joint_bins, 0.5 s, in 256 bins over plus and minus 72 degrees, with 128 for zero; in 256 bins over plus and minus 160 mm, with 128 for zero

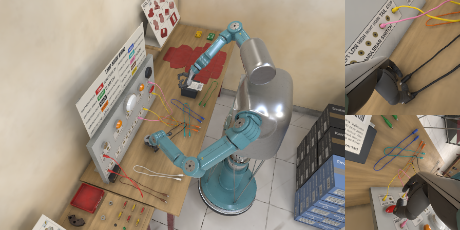R joints 112 58 -126 122 51 -27 -66, 515 -194 206, 92 7 -39, -32 69 -64, 13, tips 17 27 106, 18 66 108, 6 44 74. L joints 48 37 -59 80 45 -53 17, 545 215 -2, -9 4 -99, -92 37 10, 12, tips 17 -28 106, 18 -66 107, 6 -43 74. Torso joints 355. Base. Camera 155 975 1329, 20 -61 -77, -95 -32 0

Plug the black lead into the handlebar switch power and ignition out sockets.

128 128 128 128 128 128 128 33 128 128 128 128 128 128 128 128 128 128 128 128 128 128 128 128 13 128 124 128 128 131 128 128 128 128 128 128 128 128
